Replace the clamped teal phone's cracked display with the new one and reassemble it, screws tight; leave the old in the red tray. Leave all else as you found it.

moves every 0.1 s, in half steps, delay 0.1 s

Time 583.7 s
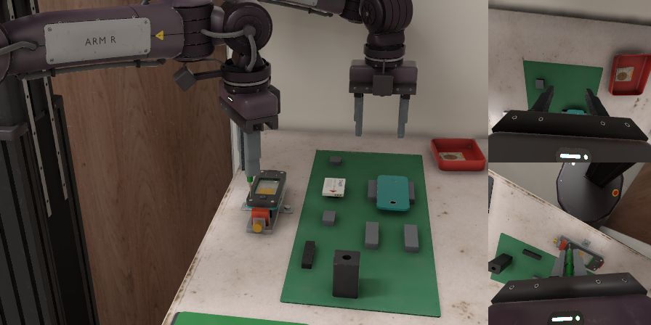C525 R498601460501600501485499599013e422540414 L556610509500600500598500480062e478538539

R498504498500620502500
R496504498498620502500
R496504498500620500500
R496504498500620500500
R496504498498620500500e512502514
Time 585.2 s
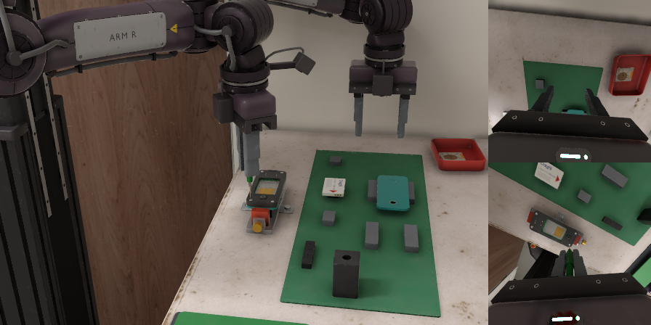C525 R497601460500600500541500409013e429541417 L556610509500600500598500480062e478539539

R500496498500398500500
R498498498500384498500
R498498500502382498500
R498498500502384500500
R498498500500384500500
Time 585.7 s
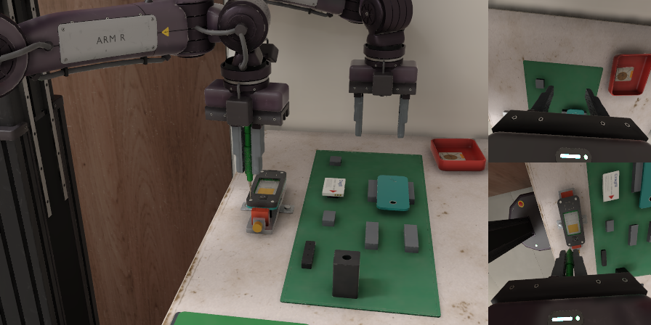C525 R498601459500600500600500491013e424540414 L556609509500600500598500480062e478539539

R498500500500384500500
R500500500502382500500
R498498500502382500500
R496498500500382498500
R498500498500384498500
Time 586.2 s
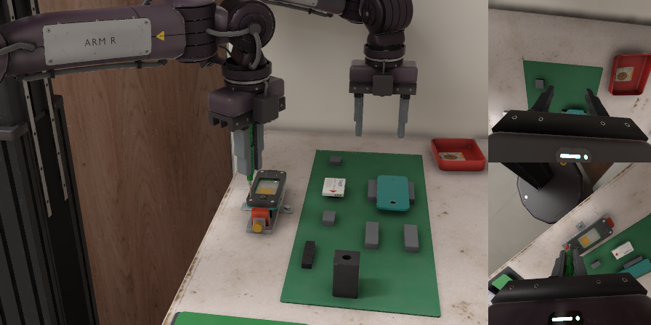C525 R498601460500600500551500586013e421539413 L556610509500600500598500480062e478539539

R498500500500384500500
R498498502500382500500
R498498500500382500500
R498498500500382500500
R498500500500384500500
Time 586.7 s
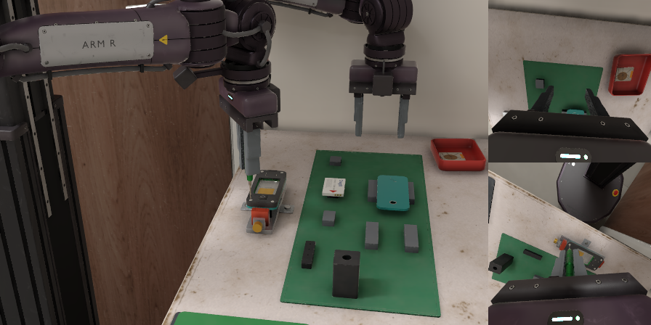C525 R498601460500600500444500583013e420540414 L556610509500600500598500480062e478539539

R498500500500384500500
R498498500500382500500
R498498500500382500500
R498500500500382500500
R498500498500382500500
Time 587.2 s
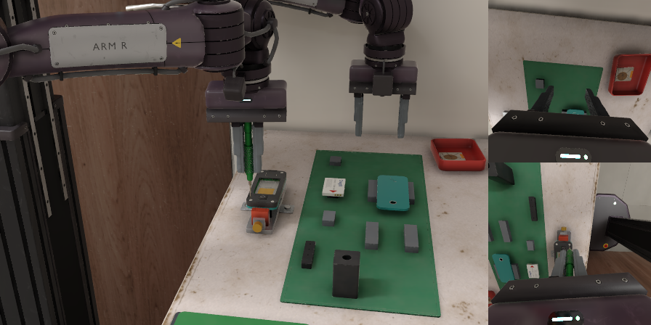C525 R498601460500600500401500486013e423540417 L556610509500600500598500480062e478539539

R498498498500384500500
R498498500500384500500
R498500500500382500500
R498500500500382500500e512500506
R496500498500382500500e500498498
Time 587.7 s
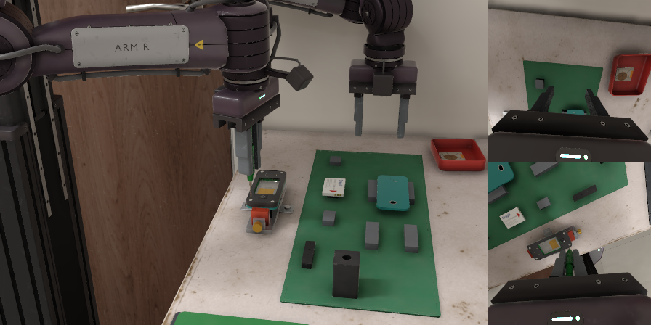C525 R498601459500600500470500405013e428541421 L556610509500600500598500480062e478539539

R496498500500382500500e500500498
R498498500500382500500e502500500
R498500500500382500500e502500500
R498500498502386500500e504502500
R498502498502400500500
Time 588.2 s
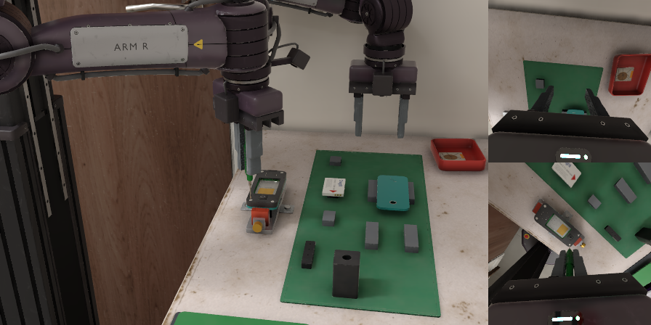C525 R498601459500600500572500431013e428541420 L556610509500600500598500480062e478538539

R498504500500420500500e512502498
R500502498500454500500
hold
hold
R498500500500550500500
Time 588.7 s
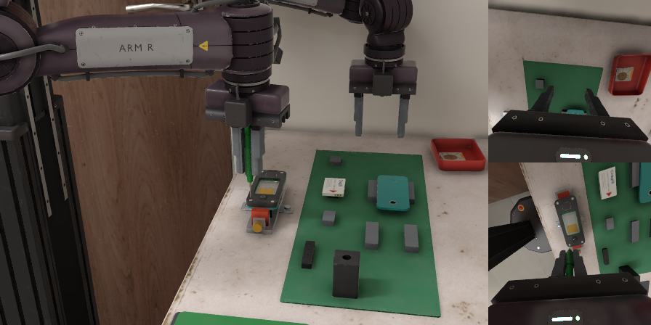C525 R498601459500600500593500463013e429541420 L556610509500600500598500480062e478538539

R496502500498600500500
R496502498498618498500
R496502498500618498500
R496504498500620500500
R498504498500620500500
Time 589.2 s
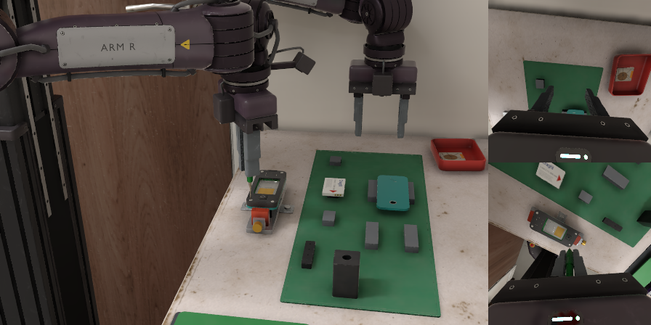C525 R498601460500600500515500401013e423540417 L556610509500600500598500480062e478538539

R498504498500620500500
R498504498500620500500
R496504498500620500500
R496504498500620500500
R498504498500618502500
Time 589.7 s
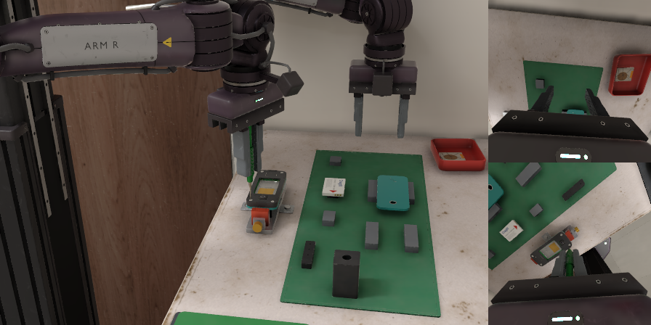C525 R498601460500600501417501444013e420539414 L556610509500600500598500480062e478538539

R498504498498620502500
R498504500498620500500
R498504498500620500500
R498504498500620500500
R496504498500620500500
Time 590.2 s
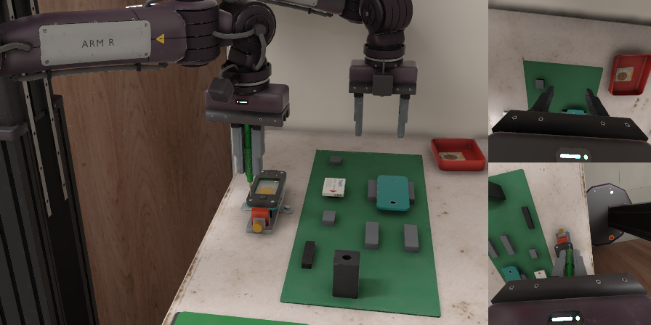C525 R498601460500600500414500551013e421539413 L556610509500600500598500480062e478538539

R496504498500618500500
R498504498500618502500
R498504498500620502500e522506514
R496504498500620500500
R496506498498620500500
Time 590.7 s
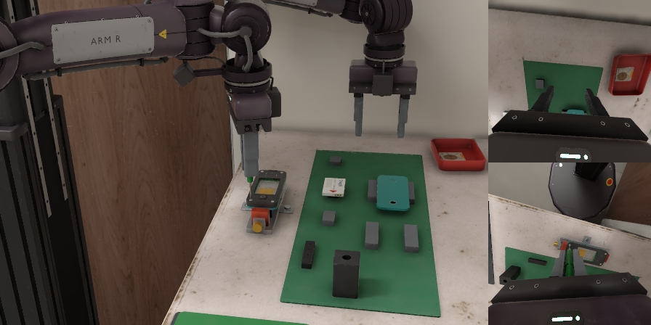C525 R498601459500600501508499600013e424540415 L556610509500600500598500480062e478539539

R496506498500620500500
R496508498500620500500
R496508498500620500500
R496508498500620502500e502500520
R496508498500620502500e490500514
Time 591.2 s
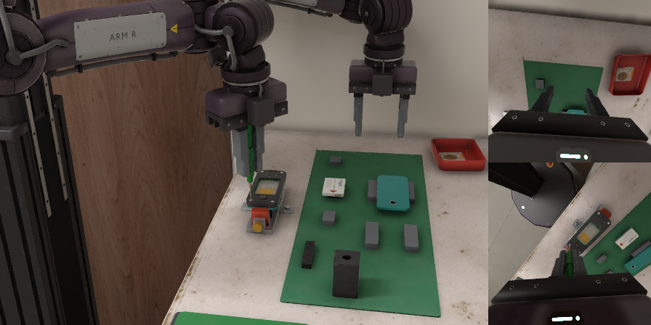C525 R498601459500600500593500536013e429541418 L556610509500600500598500480062e478538539

R494508498500620500500e490500510
R494508498500620500500e494502508
R494508498500620500500e494500508
R496508498500620502500e496500510
R496508498500620502500e496500508
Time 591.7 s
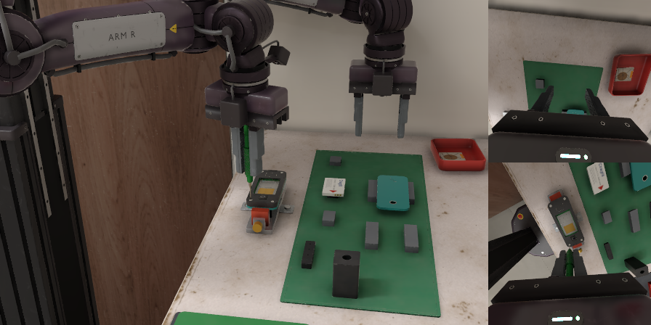C525 R498601459500600501572500431013e429541418 L556610509500600500598500480062e478538539

R496508498498608502500e498500506
R496502500498552500500e500500498
R498496500500486500500
R498494500500432500500
R498496498500398500500
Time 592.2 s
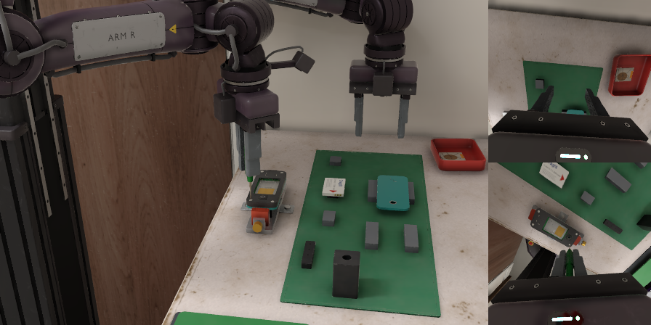C525 R498601460500600500556500417013e428541416 L556610509500600500598500480062e478538539

R498498500500386500500
R498498500502384500500
R498498500502384500500
R498498500500384498500
R498500500500382498500
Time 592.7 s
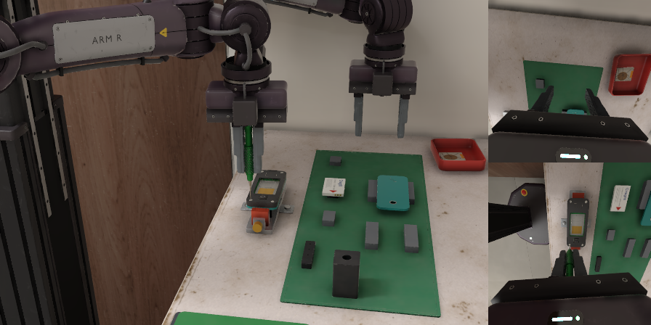C525 R498601460500600500599500513013e423540413 L556610509500600500598500480062e478538539

R500500498502382500500
R498498498502382500500
R498498500500382500500
R498500500500384500500
R498500500500384500500
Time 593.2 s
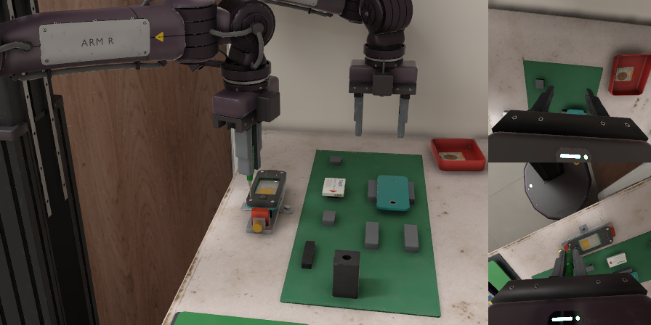C525 R498601459500600500531500595013e420539413 L556610509500600500598500480062e478538539

R498500502500382500500
R498498500500382500500
R498498500500382500500
R498500500500386500500
R498502500500400500500
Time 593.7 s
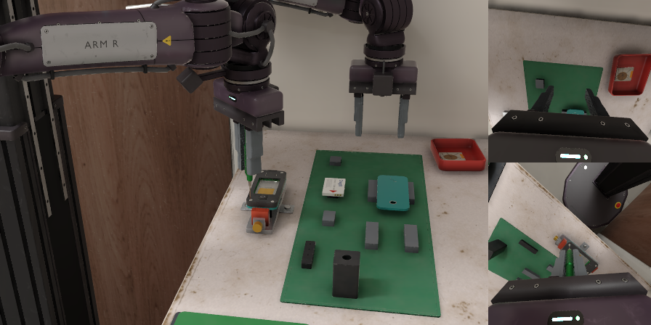C525 R498601460500600500428500569013e421540415 L556610509500600500598500480062e478538539

R498504500500422500500
R498502500500456500500
hold
hold
R498500498500500500500
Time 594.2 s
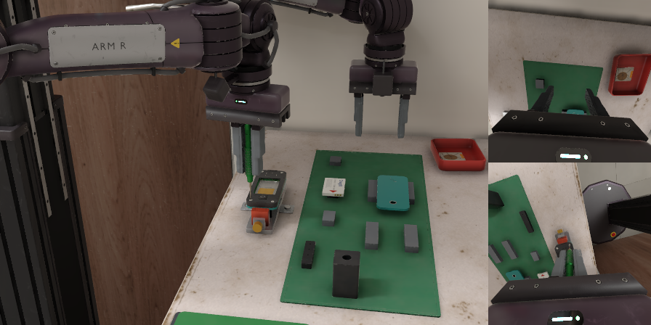C525 R498601460500600500407500538013e422540416 L556610509500600500598500480062e478538539

hold
hold
R498502498500550500500
R498502498500600500500
R496502498500618500500
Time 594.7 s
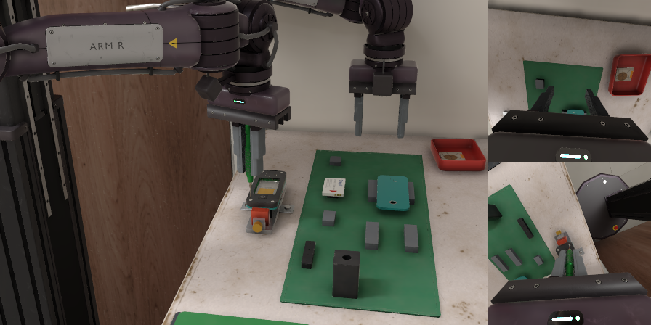C525 R498601460499600500427499568013e421540415 L556610509500600500598500480062e478538539

R496502498500620500500
R496504498500620500500
R496504498498618500500
R496506498500620500500
R496506498500620502500
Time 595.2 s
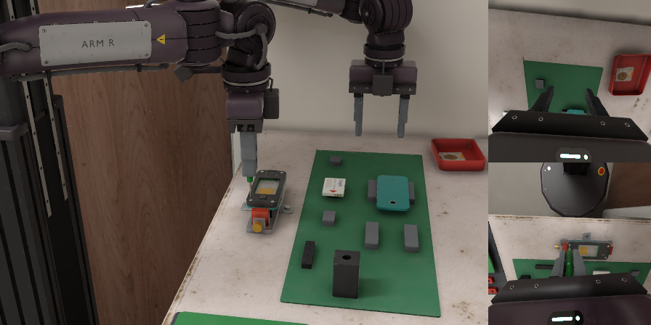C525 R498601460500600500530500595013e420539413 L556610509500600500598500480062e478538539

R496508498500620502500
R496508498500618500500
R494508498500620500500
R494508498500620500500
R496508498500620502500
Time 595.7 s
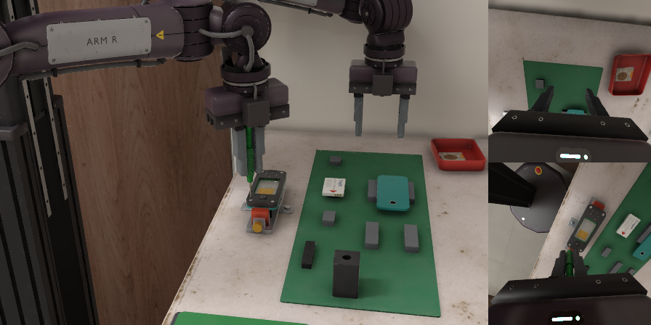C525 R498601459501600500599499514013e423540414 L556610509500600500598500480062e478538539

R496508498500618502500
R496508498500618500500
R494508498500620500500
R496508498500620500500e512504524
R496508498500612500500e508502520
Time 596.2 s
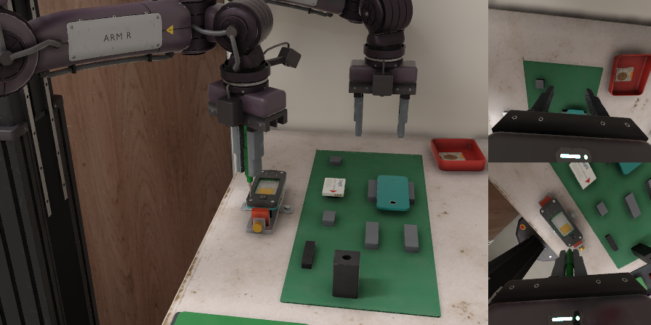C525 R498601459500600500556500417013e428541417 L556610509500600500598500480062e478538539

R496508498500570500500e500500516
R496508498500526502500
hold
hold
R496504498
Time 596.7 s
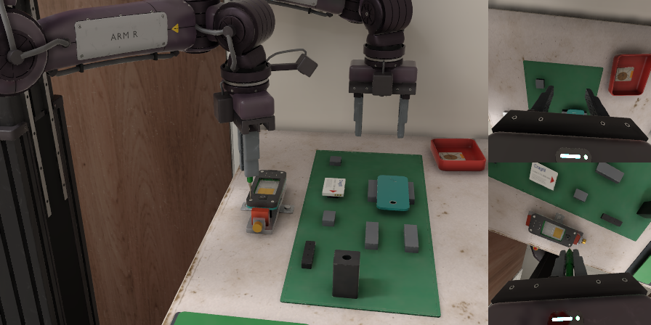C525 R498601459500600500527500404013e429541418 L556610509500600500598500480062e478538539

R496498498500496500500
R496486498500476500500e502498472
R498472496500452500500e508496456
R508468482500428500500e502494464
R520472468500412500500e490494482
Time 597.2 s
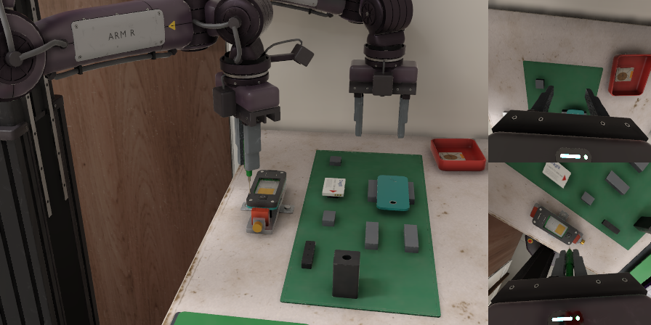C525 R498597458499600500558500419013e430540411 L556609509500600500598500480062e478539539

R532484452500404498500e480498502
R540494440502404500500
R542500434500404500500
R542502434500404498500
R542502434500404498500
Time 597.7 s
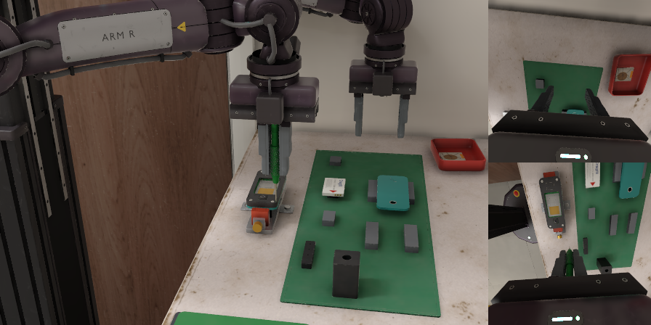C525 R509595442500600500600500497013e425540415 L556610509500600500598500480062e478538539

R542500434500404500500
R542500438500402500500
R538500444500402500500
R532500450500404498500
R530498454500404498500
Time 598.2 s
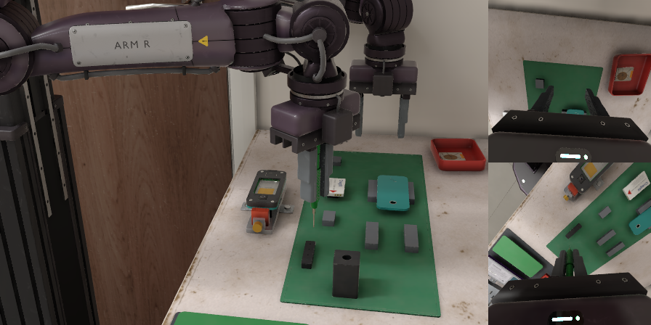C525 R520596425500600500563500578013e430541422 L556610509500600500598500480062e478538539

R526498460500404500500 L494490494
R522500466500404500500 L486482484
R518500472500404498500 L466484462
R512500478500406498500 L444492436502502500480
R508498484500420500500 L430496418
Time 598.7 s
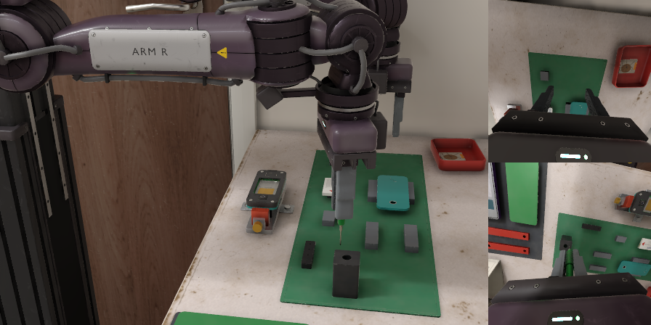C525 R526596417500600500477500597013e436541424 L549607501500600500598500479062e473540535

R504498488500440500500 L424498410500500500500
R504498494500466498500 L430504416
L442510432
L464522460
L484530484
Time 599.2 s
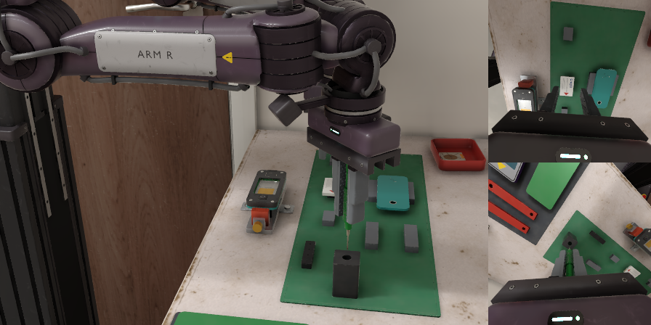C525 R527596415500600500450500587013e438541424 L533609481500600501598500479042e467541535

L496520496
hold
hold
R496498500500498500500
hold
